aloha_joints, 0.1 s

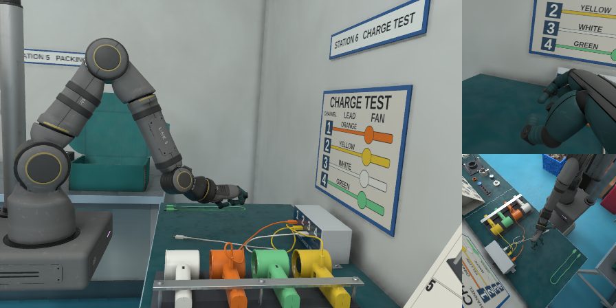R joints -23 23 -14 133 -24 -47 60, 506 162 74, 33 63 -70, 94 -15 30, 11, tips 14 22 91, 14 56 92, 5 36 62. Torso joints 445. Base. Camera 345 -799 356, 15 98 -14, 99 -14 5
[-0.408, 0.402, -0.244, 2.324, -0.416, -0.813, 1.046, 0.14, 0.014, 0.022, 0.091, 0.014, 0.056, 0.092, 0.005, 0.036, 0.062, 0.445, 0.000, 0.000, 0.000]

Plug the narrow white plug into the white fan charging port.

[-0.299, 0.420, -0.290, 2.278, -0.965, -0.883, 1.219, 0.13, 0.014, 0.023, 0.090, 0.014, 0.056, 0.092, 0.005, 0.036, 0.062, 0.445, 0.000, 0.000, 0.000]
